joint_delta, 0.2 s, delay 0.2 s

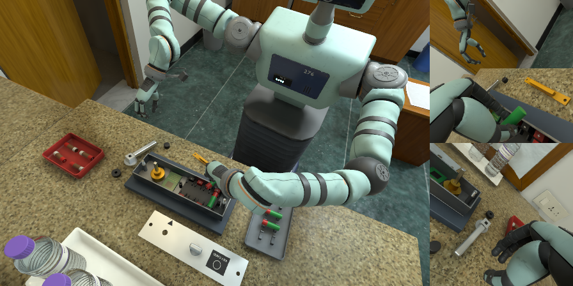R joints 67 110 -52 133 85 -67 86, 487 -351 111, 0 0 -100, 99 -15 0, 19, tips 13 24 104, 20 55 105, 6 55 105. L joints 91 29 -51 65 136 -91 -32, 578 -49 98, -5 -15 -99, 29 94 -16, 4, tips 13 -27 105, 13 -49 106, 6 -37 53. Torso joints 118. Base. Camera 852 72 646, -56 -27 -79, -52 85 8

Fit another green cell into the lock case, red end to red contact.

R500501500500500502499499t500500500i500500500m500500500 L389454564542315827492496t501491498i502510497m500500500 B500500500
